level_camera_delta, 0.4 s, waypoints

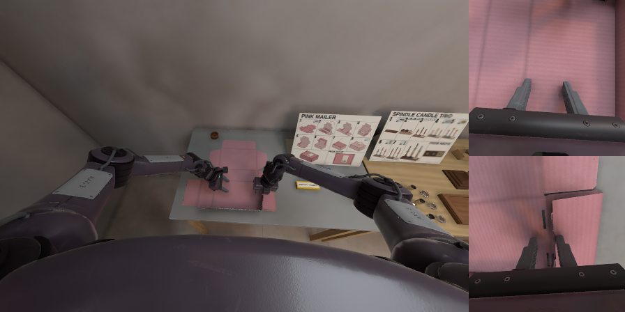R 137 790 303, -12 99 1, 99 12 -5, 30. L -43 806 343, 51 86 -3, -5 0 -100, 49. Base. Camera 824, 0 83 56, 100 0 0

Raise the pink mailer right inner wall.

R548451498500500500500 L498510499501500502500 B500500500
